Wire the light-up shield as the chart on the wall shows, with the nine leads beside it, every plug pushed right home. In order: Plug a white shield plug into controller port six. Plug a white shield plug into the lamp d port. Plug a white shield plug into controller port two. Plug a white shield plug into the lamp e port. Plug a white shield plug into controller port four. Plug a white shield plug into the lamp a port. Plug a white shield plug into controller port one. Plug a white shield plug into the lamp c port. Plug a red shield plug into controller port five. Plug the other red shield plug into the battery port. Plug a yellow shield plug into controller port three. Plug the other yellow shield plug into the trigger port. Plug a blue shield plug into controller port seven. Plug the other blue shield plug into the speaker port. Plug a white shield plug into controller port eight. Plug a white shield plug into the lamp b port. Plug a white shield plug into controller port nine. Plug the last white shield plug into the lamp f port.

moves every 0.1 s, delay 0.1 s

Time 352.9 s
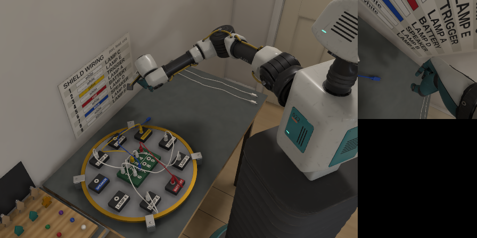C546 R466750539537591517429515569013t515527624i515566626m507543574r490540566l479539560e544678523

hold
hold
R501498498500499501500
R499499496501497502500
R497500492502495503500
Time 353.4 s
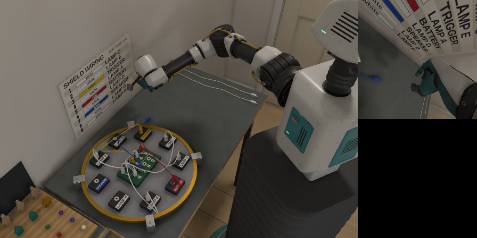C546 R465750539536592518429515568013t515527624i515566626m507543574r490540566l479539560e544677523

R496502488503492505500
R493502483503489507500
R492503480503487508500
R495507476501486508500
R501512475501486506500
